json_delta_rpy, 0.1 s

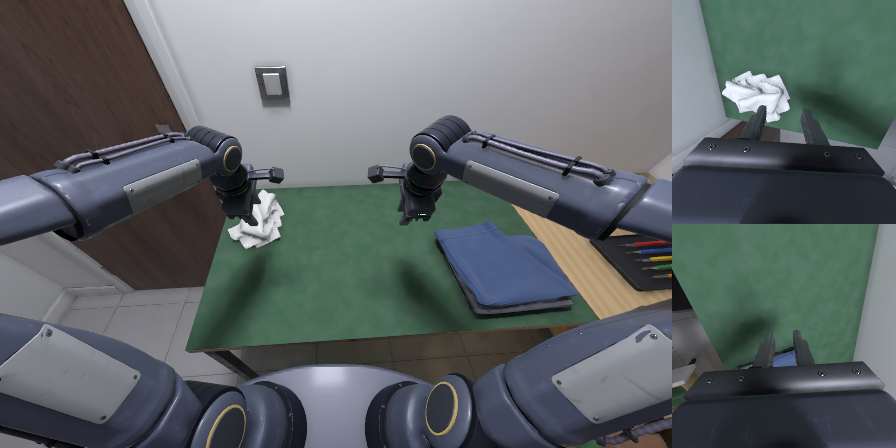R 446 -158 1042, 26 0 -97, 97 1 26, 26. L 476 203 1022, 31 0 -95, -95 -1 -31, 50. Base. Head 0 49. Camera 51 1 1461, 66 0 -75, 0 -100 0

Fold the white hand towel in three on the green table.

{"base": {"forward": 1.0, "left": 1.8, "turn_left": 1.2}}
